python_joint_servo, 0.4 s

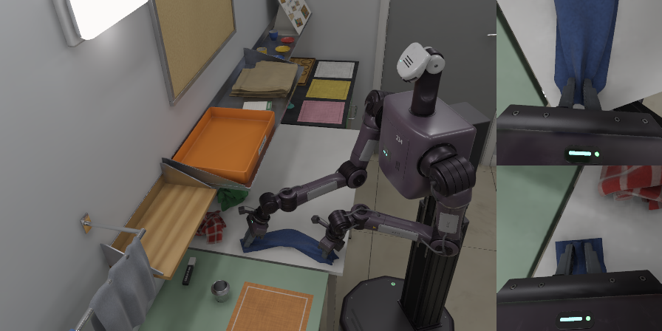R joints 18 -5 -8 72 12 -59 -4, 642 -152 20, 50 1 -87, 1 -100 0, 18. L joints -13 -2 -37 106 37 -82 -57, 357 -4 18, 14 -20 -97, -82 -57 0, 14. Torso joints 801. Base. Camera 787 1089 1324, -12 -80 -59, -97 21 -8
right.servo_j([0.309, -0.085, -0.146, 1.253, 0.213, -1.037, -0.067])
right.gripper.move(0.018)
left.servo_j([-0.225, -0.033, -0.652, 1.856, 0.644, -1.431, -0.993])
left.gripper.move(0.014)
torso.move(0.801)
base.move(0.000, 0.000, 0.000)

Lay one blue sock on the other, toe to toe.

right.servo_j([0.309, -0.085, -0.144, 1.250, 0.212, -1.036, -0.067])
right.gripper.move(0.050)
left.servo_j([-0.228, -0.037, -0.646, 1.853, 0.639, -1.428, -0.995])
left.gripper.move(0.049)
